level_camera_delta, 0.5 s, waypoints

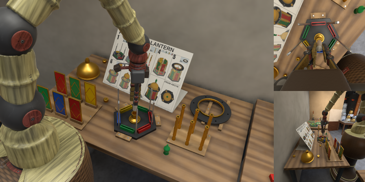R 27 787 870, -1 100 0, 8 0 -100, 18. Base. Camera 929, 3 65 76, 100 -4 0

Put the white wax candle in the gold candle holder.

R499510499500500499496 B500500500
